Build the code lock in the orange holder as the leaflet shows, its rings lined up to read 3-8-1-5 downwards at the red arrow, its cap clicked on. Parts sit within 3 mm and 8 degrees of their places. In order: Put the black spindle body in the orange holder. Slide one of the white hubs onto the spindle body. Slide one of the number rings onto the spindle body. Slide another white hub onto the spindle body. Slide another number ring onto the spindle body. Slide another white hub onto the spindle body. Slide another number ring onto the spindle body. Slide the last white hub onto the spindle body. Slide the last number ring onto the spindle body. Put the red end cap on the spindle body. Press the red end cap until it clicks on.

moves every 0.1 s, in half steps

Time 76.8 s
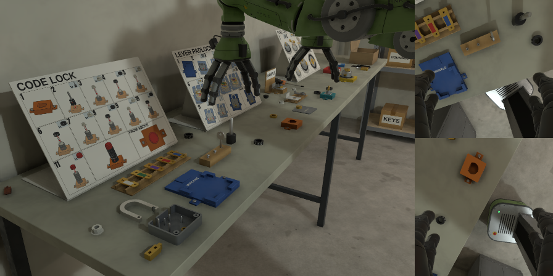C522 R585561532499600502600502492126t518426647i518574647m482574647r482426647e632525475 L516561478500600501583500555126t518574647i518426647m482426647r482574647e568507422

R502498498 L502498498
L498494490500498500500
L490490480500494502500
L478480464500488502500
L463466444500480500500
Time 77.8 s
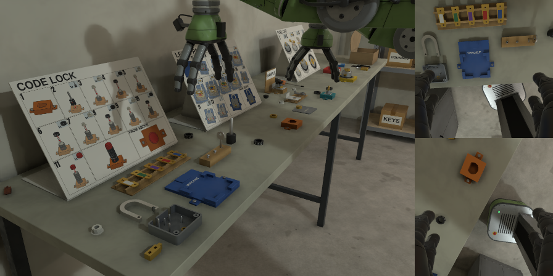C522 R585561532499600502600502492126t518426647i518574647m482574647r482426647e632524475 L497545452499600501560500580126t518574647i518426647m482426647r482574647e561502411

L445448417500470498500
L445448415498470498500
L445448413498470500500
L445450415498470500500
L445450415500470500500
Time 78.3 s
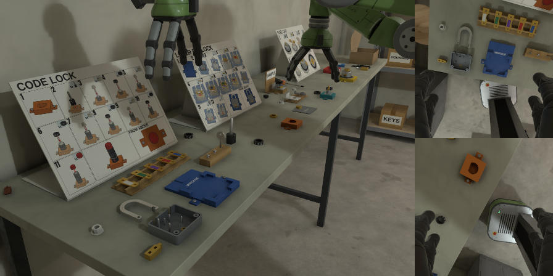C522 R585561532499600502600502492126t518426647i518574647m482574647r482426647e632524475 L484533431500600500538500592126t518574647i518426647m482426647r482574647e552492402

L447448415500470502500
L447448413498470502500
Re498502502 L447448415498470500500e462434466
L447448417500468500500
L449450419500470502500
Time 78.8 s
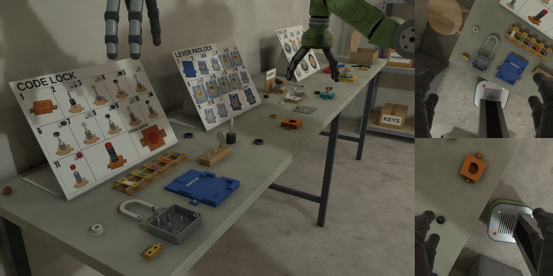C522 R585561532499600502600502492126t518426647i518574647m482574647r482426647e632525475 L467518407500600500507500600126t518574647i518426647m482426647r482574647e541477393

L453456422500474502500
L463462438500480502500
L478474460498486502500
L492486480498492502500
L500494494
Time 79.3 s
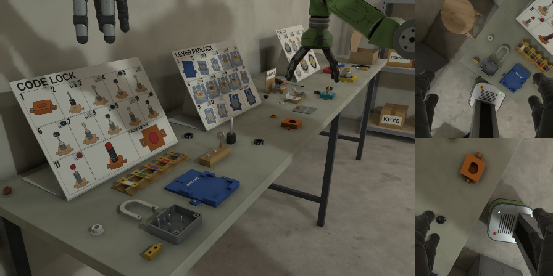C522 R584561531499600502600502492126t518426647i518574647m482574647r482426647e632525475 L460511395500600500493500600126t518574647i518426647m482426647r482574647e534469387

hold
hold
L502498500
hold
hold
hold
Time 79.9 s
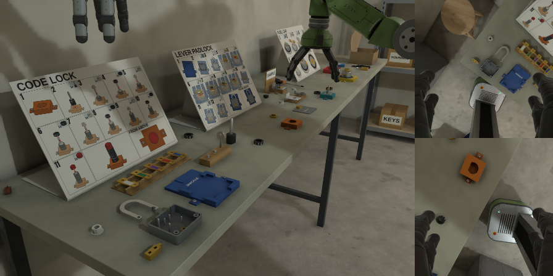C522 R584561531499600502600502492126t518426647i518574647m482574647r482426647e632525475 L460511395499600500494500600126t518574647i518426647m482426647r482574647e534469387

R504500504504502498500
R506500508506506496500
R506500514510510494500
R506500518512512492500
R508500522516514490500
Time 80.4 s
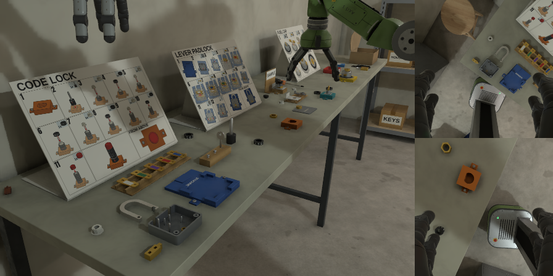C522 R586561535504599509599497484126t518426647i518574647m482574647r482426647e631526475 L460511395499600500494500600126t518574647i518426647m482426647r482574647e534469387

R508498526520516488500
R506492530524520488500
R506490534528522488500
R502484540534522490500
R498478544538522492500
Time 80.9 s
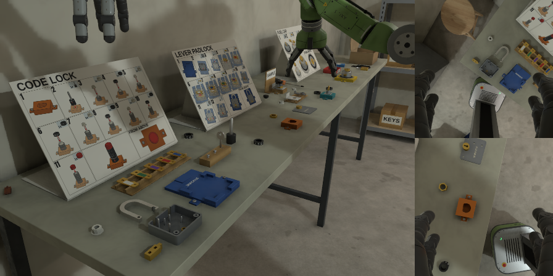C522 R587558545519593532593494464126t518426647i518574647m482574647r482426647e629528477 L460511395499600500494500600126t518574647i518426647m482426647r482574647e534469387

R494470544544522494500
R488464544548522497500
R478454546552520503500
R468444544558518507500
R456436538560514513500
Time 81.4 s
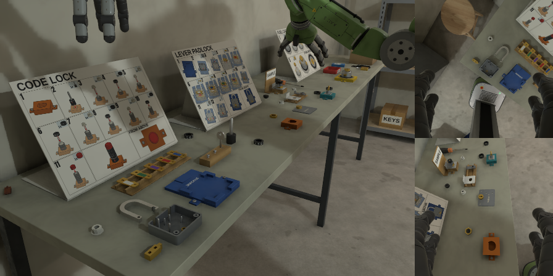C522 R582548557527573563585513449126t518426647i518574647m482574647r482426647e625532479 L460511395499600500494500600126t518574647i518426647m482426647r482574647e534469387

R438438525558504523500
R406458495544488538500
R365494447519468554500
R341524398493454564500
R336534358473448570500
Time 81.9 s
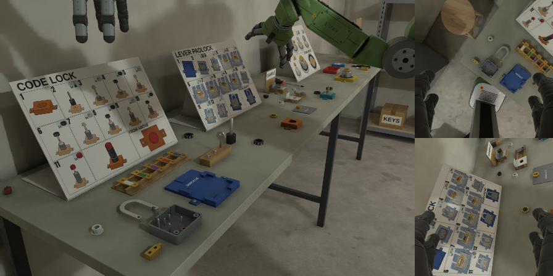C522 R547542546483558580573562470126t518426647i518574647m482574647r482426647e624537477 L460511395499600500494500600126t518574647i518426647m482426647r482574647e534469387

R346528328457450574500
R364516299443452577500
R386502277431456573500
R412482275425460569500
R436464351449472563500
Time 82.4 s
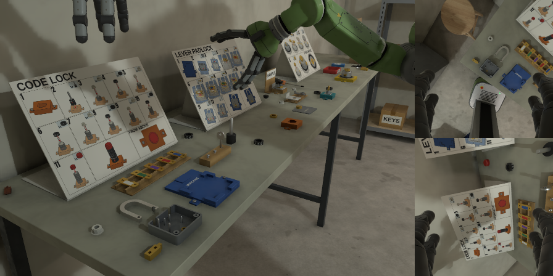C522 R513542492422555530537579451126t518426647i518574647m482574647r482426647e631540474 L460511395499600500494500600126t518574647i518426647m482426647r482574647e534469387

R456456486505490554500
R467454578554500543500
R475456590576498533500
R479466558580488525500
R480488520578478513500
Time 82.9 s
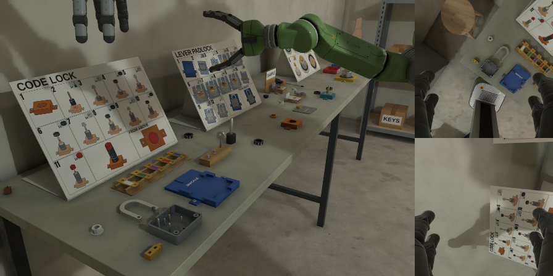C522 R504530505408509538510599502126t518426647i518574647m482574647r482426647e636542474 L459511395499600500494500600126t518574647i518426647m482426647r482574647e534469387

R482516490574470501500
R484544470568462491500
R483558452564456483500
R481544432562450479500e482368502 Le496506500
R479524414556440477500e468372504
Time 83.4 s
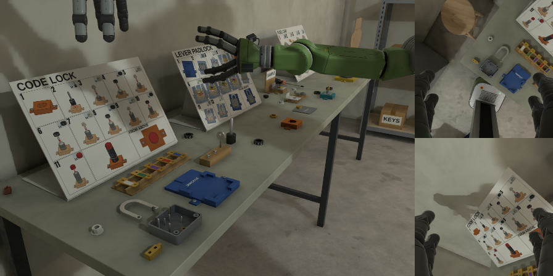C522 R498539496402502518511584552126t518426647i518574647m482574647r482426647e637534474 L459511395499600500494500600126t518574647i518426647m482426647r482574647e534469387

R481518396560426467500
R481540372569414447500
R491580374577416425500
R511618408579432413500
R528616460573454419500
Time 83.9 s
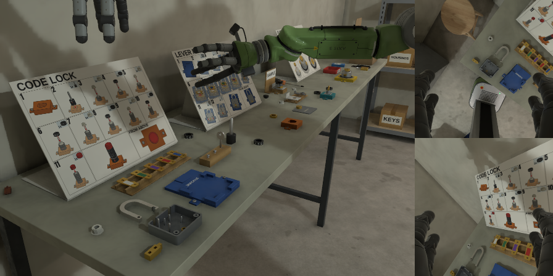C522 R496547475408531477494547588126t518426647i518574647m482574647r482426647e630519475 L460511395499600500494500600126t518574647i518426647m482426647r482574647e534470387

R534580504557474441500
R528544520542484462500
R524532526534488470500
R522528530532492474500
R522522532528496476500
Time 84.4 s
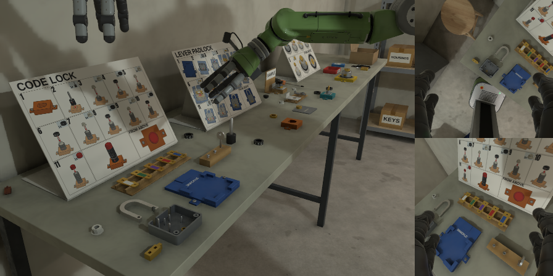C522 R503560481426565485493515599126t518426647i518574647m482574647r482426647e625510476 L460511395499600500494500600126t518574647i518426647m482426647r482574647e534470387

R522516530524500478500
R520510528520500482500
R516506522516500486500
R512504518512502490500
R508502510
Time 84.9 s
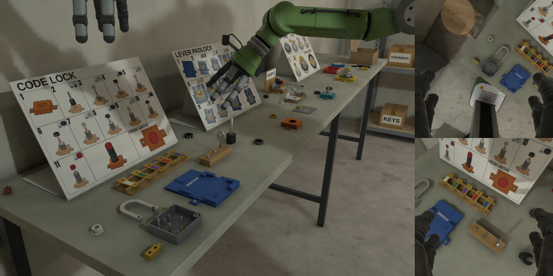C522 R507563488435576496494501600126t518426647i518574647m482574647r482426647e624510476 L460511395499600500494500600126t518574647i518426647m482426647r482574647e534470387

R504500504502500498500
hold
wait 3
R504498500
R506498500
hold
